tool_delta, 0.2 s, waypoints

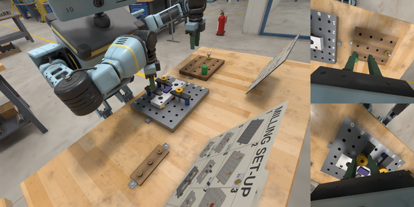R -72 407 598, -1 100 1, -11 -2 99, 32. L 162 340 824, -1 100 1, 66 0 75, 34. Base. Camera 508, -10 65 75, 99 15 0

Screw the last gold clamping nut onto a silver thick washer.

R500500501501500555489 L500500500 B500500500
